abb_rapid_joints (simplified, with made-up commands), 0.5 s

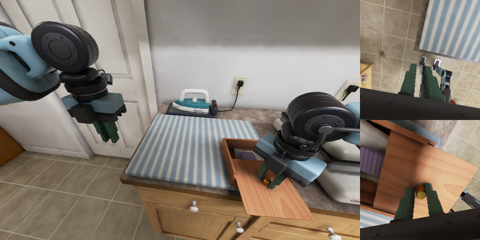R joints 145 48 -106 121 -74 84 -59, 431 -201 944, -1 0 -100, -78 -63 1, 22. L joints 143 52 -87 115 112 -103 66, 431 236 1043, -1 0 -100, -1 -100 0, 15. Torso joints 352. Base. Head 8 35. Camera 220 13 1270, 81 12 -58, 15 -99 0
T_ROB_R: MoveAbsJ [145.4,47.6,-106.0,120.8,-74.4,84.2,-59.1], v10, fine, tool0;
T_ROB_R: g_MoveTo 21.9;
T_ROB_L: MoveAbsJ [143.3,51.7,-86.5,114.7,112.1,-103.3,65.5], v10, fine, tool0;
T_ROB_L: g_MoveTo 15.3;
Set_torso [351.8];
Set_base [0.0,0.0,0.0];
Set_head [8.4,35.1];

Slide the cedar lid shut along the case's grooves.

T_ROB_R: MoveAbsJ [146.2,47.0,-106.9,120.6,-74.3,83.3,-41.9], v10, fine, tool0;
Set_base [0.2,0.1,0.0];
Set_head [8.5,35.0];
